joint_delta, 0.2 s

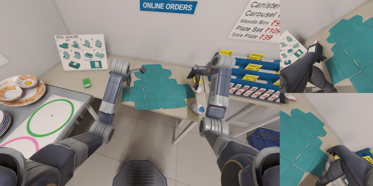R joints 28 51 -12 72 21 -91 -16, 606 -357 985, -9 -1 -100, 99 7 -9, 96, tips 15 -12 123, 21 106 124, 4 106 125, -13 107 122, -28 104 102. L joints -13 44 -7 84 -7 -98 20, 577 74 985, -9 -1 -100, -99 -7 9, 96, tips 15 12 123, 21 -106 124, 4 -106 125, -13 -107 122, -28 -104 102. Torso joints 613. Base. Head 0 50. Camera 111 -1 1469, 64 0 -77, 0 -100 0

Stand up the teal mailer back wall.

R504455498490494551483500 L499451497491495557512500 B500500500
